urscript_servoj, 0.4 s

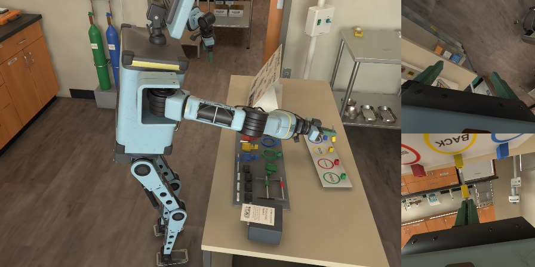R joints 94 28 -115 66 -1 -48 114, 751 -272 118, 95 -18 -25, 18 98 -2, 4. L joints 138 79 -113 130 91 -102 52, 336 401 245, 8 22 -97, -6 97 21, 110. Torso joints 498. Base. Camera -44 -1281 992, 16 78 -60, 98 -20 -1
servoj([1.6481, 0.4824, -1.9994, 1.1573, -0.0174, -0.8326, 1.9941]) # right
rq_move(246) # right
servoj([2.4088, 1.3744, -1.9718, 2.2706, 1.5883, -1.7738, 0.9015]) # left
rq_move(0) # left
set_torso([0.498])
set_base([0.000, 0.000, 0.0000])

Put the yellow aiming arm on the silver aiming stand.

servoj([1.6202, 0.4680, -2.0132, 1.1292, -0.1154, -0.8525, 2.0775]) # right
rq_move(255) # right
servoj([2.4096, 1.3744, -1.9712, 2.2708, 1.5887, -1.7745, 0.9019]) # left
